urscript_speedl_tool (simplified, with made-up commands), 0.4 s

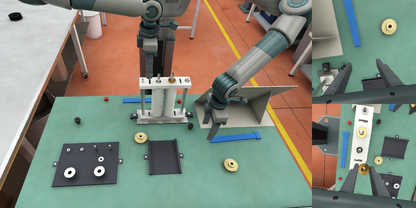R -9 515 644, 0 100 0, 7 0 -100, 32. L 255 714 504, 0 100 0, 7 0 -100, 72. Base. Camera 1602, 3 74 67, 100 -4 0

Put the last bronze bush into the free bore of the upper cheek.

right: speedl(in_tool([0.041, -0.031, -0.018, -0.01, -0.01, 0.00]), a=5)
right: rq_move(210)
left: speedl(in_tool([0.001, 0.000, 0.000, 0.00, 0.00, 0.00]), a=5)
left: rq_move(112)
set_base([0.000, 0.000, 0.000])
